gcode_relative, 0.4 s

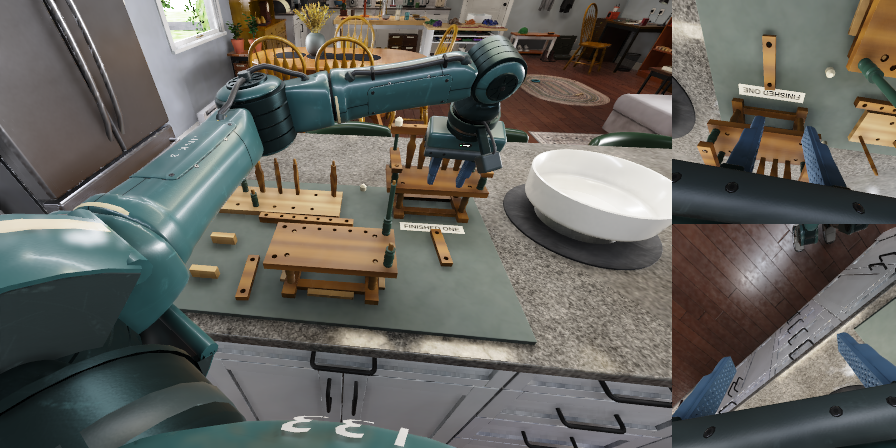R 337 -333 407, 0 0 -100, 0 100 0, 110. L 595 153 215, 28 14 -95, -42 91 1, 41. Base. Head 36 41. Camera 98 49 503, 61 44 -65, 59 -81 0

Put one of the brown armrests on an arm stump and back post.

T2 G91 G1 X20.2 Y-15.4 Z-85.3 A-0.1 B-0.8 C5.5 S41.4
